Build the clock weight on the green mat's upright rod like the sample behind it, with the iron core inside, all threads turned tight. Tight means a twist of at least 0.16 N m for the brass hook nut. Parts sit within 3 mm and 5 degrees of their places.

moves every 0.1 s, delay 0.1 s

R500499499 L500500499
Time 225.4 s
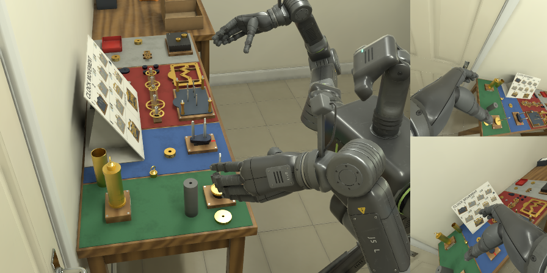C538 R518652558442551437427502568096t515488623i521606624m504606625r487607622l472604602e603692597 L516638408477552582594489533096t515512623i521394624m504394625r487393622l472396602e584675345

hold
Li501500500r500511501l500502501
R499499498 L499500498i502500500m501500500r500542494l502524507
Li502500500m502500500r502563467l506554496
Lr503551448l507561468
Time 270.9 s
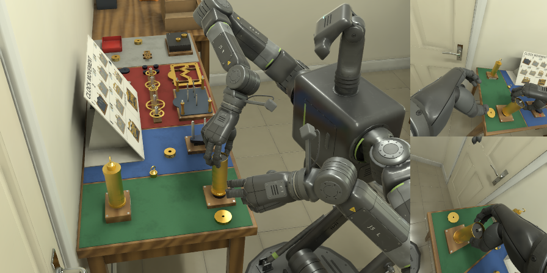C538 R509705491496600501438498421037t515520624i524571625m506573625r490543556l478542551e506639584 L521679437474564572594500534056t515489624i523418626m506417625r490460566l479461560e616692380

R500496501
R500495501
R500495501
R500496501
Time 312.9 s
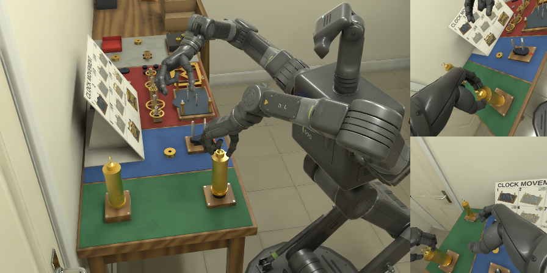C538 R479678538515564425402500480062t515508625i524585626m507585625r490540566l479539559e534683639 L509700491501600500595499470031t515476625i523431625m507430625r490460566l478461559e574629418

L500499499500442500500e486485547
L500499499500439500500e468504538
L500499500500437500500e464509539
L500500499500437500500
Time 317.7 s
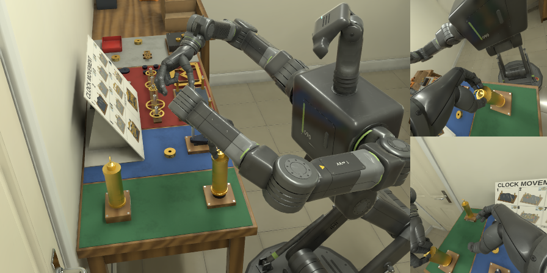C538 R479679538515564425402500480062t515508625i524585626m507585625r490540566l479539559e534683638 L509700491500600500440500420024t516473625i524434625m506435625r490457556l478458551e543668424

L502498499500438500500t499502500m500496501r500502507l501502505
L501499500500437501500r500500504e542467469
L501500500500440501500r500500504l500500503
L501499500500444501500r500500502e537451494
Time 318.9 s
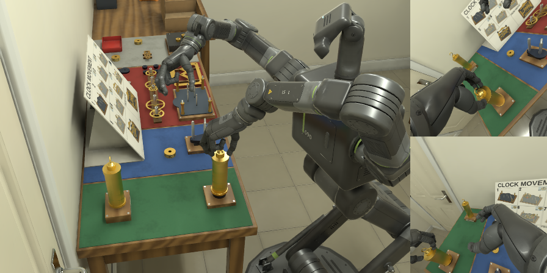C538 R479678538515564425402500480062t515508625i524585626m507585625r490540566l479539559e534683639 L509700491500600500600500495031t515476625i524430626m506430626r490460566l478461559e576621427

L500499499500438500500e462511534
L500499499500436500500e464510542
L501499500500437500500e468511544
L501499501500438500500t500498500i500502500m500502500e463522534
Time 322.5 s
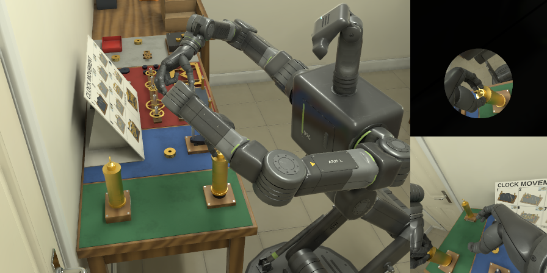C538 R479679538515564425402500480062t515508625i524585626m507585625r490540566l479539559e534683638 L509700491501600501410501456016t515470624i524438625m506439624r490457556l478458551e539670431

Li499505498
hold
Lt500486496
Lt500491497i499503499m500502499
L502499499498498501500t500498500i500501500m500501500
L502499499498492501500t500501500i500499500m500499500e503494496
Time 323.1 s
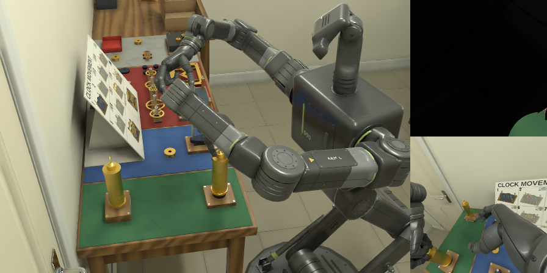C538 R479679538515564425402500480062t515508625i524585626m507585625r490540566l479539559e534683638 L509700491501600502408501461017t515470624i523438624m506439624r490457556l478458551e538669434

L502499499498481500500t500501500i500498500m500498500
L502500499499468500500t500501500i500497500m500497500
L502500498500453500500t500502500i500497500m500497500e520498461
L501499498500444500500t501504499i500496500m500495500r500501502l500501501
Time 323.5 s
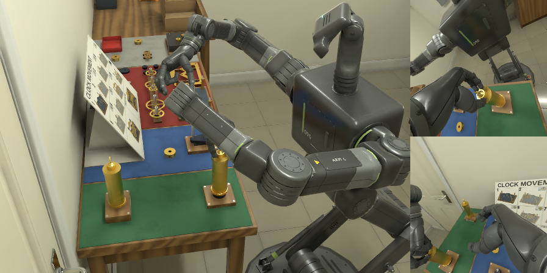C538 R479679538515564425402500480062t515508625i524585626m507585625r490540566l479539559e534683639 L509700491500600500423500437022t514473625i523435625m506436624r490457556l478458551e540668429

L502498498500438500500i500496501m500495501r500501504l500501503e534487454
L502498499500438500500t500502500r500503505l501503504e539479459
L502498499500438501500m501498501r500501506l501501505
L501499500500438501500e540462478
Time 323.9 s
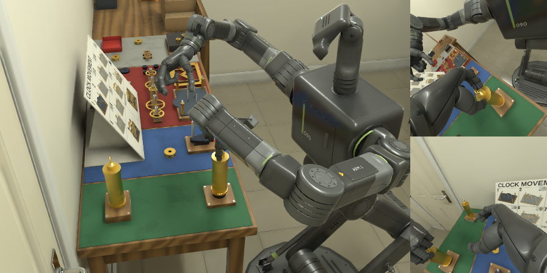C538 R479678537515564425402500480062t515508625i524585626m507585625r490540566l479539559e534683638 L509700491501600500491500400030t515476624i524431626m506431625r490460560l479461554e552664412

L501499500500443501500r500500504l500500503
L501499499500447501500e534446505
L501499499500449500500r500500502l500500502
L502499499500451500500
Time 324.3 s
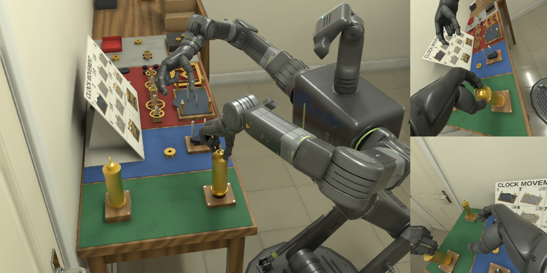C538 R479679538515564425402500480062t515508625i524585626m507585625r490540566l479539559e534683639 L509700491500600499561499421031t515476624i524431626m507431625r490460565l479461558e566648407

L502499500500451500500r500500501
L501499500500450501500e519445553
L500499499500448501500e511456556
L500499499500445500500e494477547
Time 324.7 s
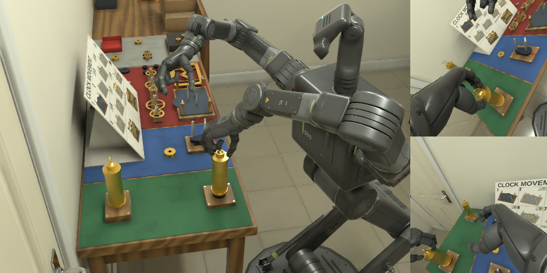C538 R479678538515564425402500480062t515508625i524585626m507585625r490540566l479539559e534683639 L509700491500600500597500474031t515476624i524431626m507431625r490460566l478461559e575626421

L500499499501441500500e474498535
L500499499501439500500e466506536
L500499499500438500500e465508541
L501500500500438499500e467511544
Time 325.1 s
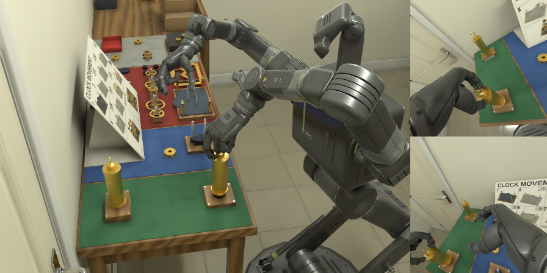C538 R479678538515564425402500480062t515508625i524585626m507585625r490540566l479539559e534683639 L509700491500600500587500549031t515476624i523431626m507431625r490460566l478461559e570621437

L501500501500438499500t500497500i500502500m500502500e461523534
L502500500500446499500t500495499i500503499m500502499e460532519
L501500499500458499500t500498500i500502500m500502500e463536507
L501500498500474500500t500496500i500505500m500505500e475527502
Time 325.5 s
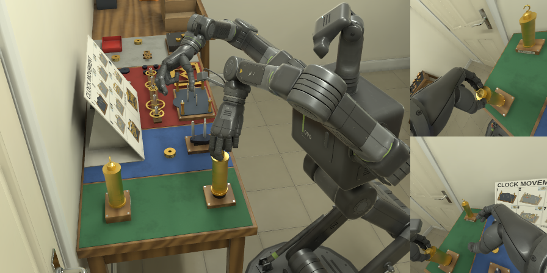C538 R479679538515564425402500480062t515508625i524585626m507585625r490540566l479539559e534683638 L509700491500600500530500595025t515473624i523433625m507432625r490460566l478461559e556628449

L501500499500487500500
L502499500500496500500t500496500i500504500m500505500e493508501
L502499500500500500500t500496499i500502499m500501499e495506500
L501500499500511500500t501489497i499505498m499504498r500500497l500500498e497507491
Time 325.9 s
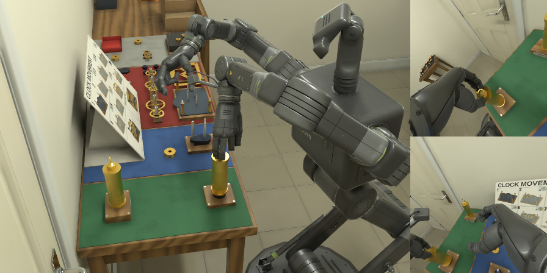C538 R479678538515564425402500480062t515508625i524585626m507585625r490540566l479539559e534683638 L509700491500600500513500599019t515471624i524436626m507437625r490460566l478461559e550635449

L501500499500525500500t501485495i499508497m499506497l501500497
L501499499501542500500t501485495r500500497e510496475
L501499498501554500500t501484495i499509497m500507497r500500497l501499498
L501499498500561500500t501487496i499508498m500505498r500500497l501499498
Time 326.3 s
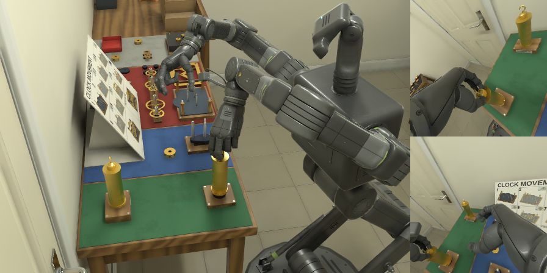C538 R479678538515564425402500480062t515508625i524585626m507585625r490540566l479539559e534683638 L509700491500600500549500587016t515469624i524437625m506438624r490460563l479461556e550637443

L501499499500563500500t500488496r500500497l500500498
L501499499500562500500t500486496i498509498m500505498r500500497l500500498
L501499500501562500500t500485495i498510497m500506498l500500498
L501499500501562500500t501484495m500507498r500499497l500499498
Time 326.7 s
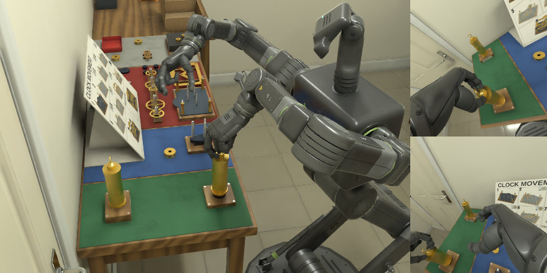C538 R479679538515564425402500480062t515508625i524585626m507585625r490540566l479539559e534682638 L509700491501600500597500524016t515469624i524437625m506438624r490460559l479460554e556641424

L501499500501560500500t501486496i499509497m500506498l500499498
L501499500500559501500t501490497i499507498m500504498e509539468
L501499500500556501500t501491497i499506498r499499499l500499499
L502499500500556501500t501492498m500503499
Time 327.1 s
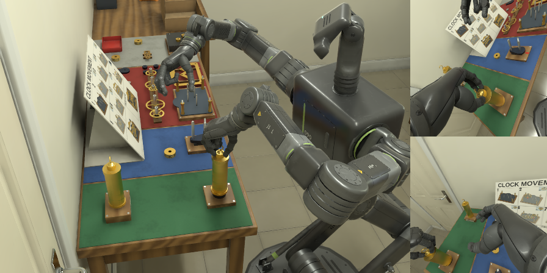C538 R479679537515564425402500480062t515508625i524585626m507585625r490540566l479539559e534683639 L509700491500600500585500448016t515469624i524438625m506438624r490459557l478459552e560656406

L502499500501555500500t501490497m500504499r499498499e485542499
L502499499501557500500
L502499499500558500500t502488497i499506498
L502499500500561501500
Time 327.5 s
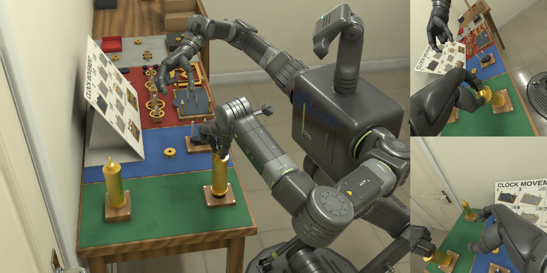C538 R479679538515564425402500480062t515508625i524585626m507585625r490540566l479539559e534683639 L509700491500600500529500404016t514469624i524438625m506438625r490457556l478458551e556672405

L502499500500563501500t501491498i499505499e466513539
L502499500500563500500t501490497i499506498
L502499500500564500500t501488496e471490548
L502499500500560500500t501487496i499507498m500504498e478475546
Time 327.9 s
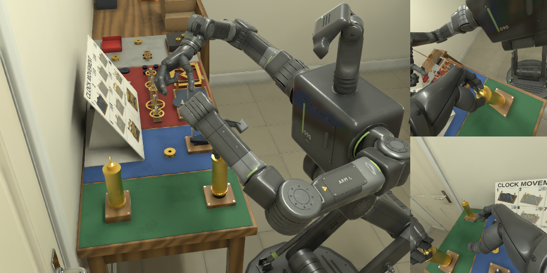C538 R479679538515564425402500480062t515508625i524585626m507585625r490540566l479539559e534683639 L509700491500600500450501413016t515470624i523438625m506439625r490457556l478458551e545678418

L502498499499551501500t501486496e486468539
L503498499499537501500e491474530
L503498499499521501500
hold
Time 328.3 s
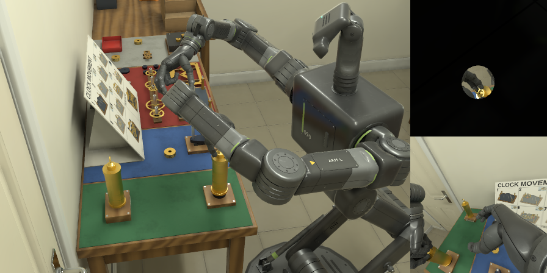C538 R479679538515564425402500480062t515508625i524585626m507585625r490540566l479539559e534683639 L509700491500600501409501458016t515470624i524439625m506439624r490457556l478458551e539670432

hold
hold
L502499499499498500500t501488497i499505498
L502499499499495500500t500494499i500502500m500501500e502495498
L502499499499485500500t500501500i500499500m500499500
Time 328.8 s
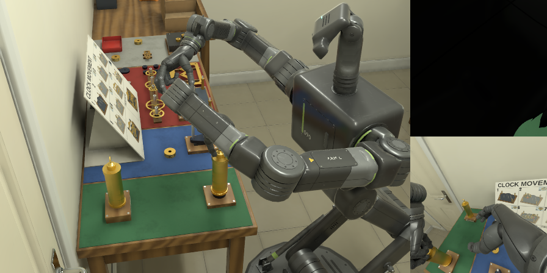C538 R479679538515564425402500480062t515508625i524585626m507585625r490540566l479539559e534683638 L509700491501600501408501461016t515470624i524439625m506439624r490457556l478458551e538669434

L502499499499473501500
L502500498499458501500t500501500i500498500m500498500e517499465
L501499498499447500500t501501500i500497500m500497500
L501499498500440500500t501503500i500496500m500496500e532489454
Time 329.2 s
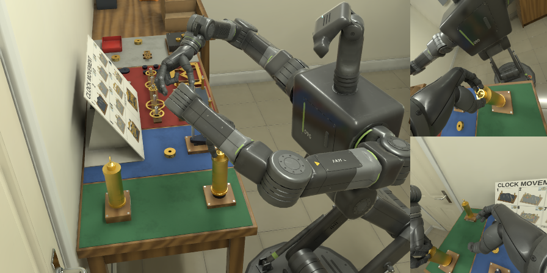C538 R479679538515564425402500480062t515508625i524585626m507585625r490540566l479539559e534683639 L509700491500600500424500435020t514473624i524437625m506438624r490457556l478458551e542668426

L501498499500439500500t501504500i500495500m500495500r500500503l501502502
L502499499500438501500t500503500i500496500m500495501r500501504l500501503e540474463
L502500500500439500500t500501500i500497500r500502507l501502506
L501498499500442501500r500501504e539457484
